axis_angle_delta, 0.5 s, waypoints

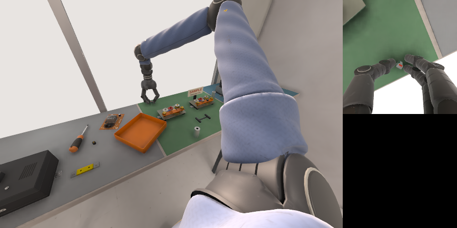R 818 -443 25, 0 -1 -100, 73 68 -1, 21, tips 0 -22 177, 15 21 178, -15 21 178. Base. Head -40 37. Camera 122 -63 487, 61 -51 -61, -65 -76 0

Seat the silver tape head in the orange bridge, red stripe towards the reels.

position: 0.0 0.0 -0.1; rotation: 0.51 -0.85 0.10 0.1; gripper: 0.9; thumb: 0.0 0.5 0.0; index: 0.0 -0.7 0.0; middle: 0.0 -0.7 0.0
base: 0.0 0.0 0.0
head: 0.1 0.0
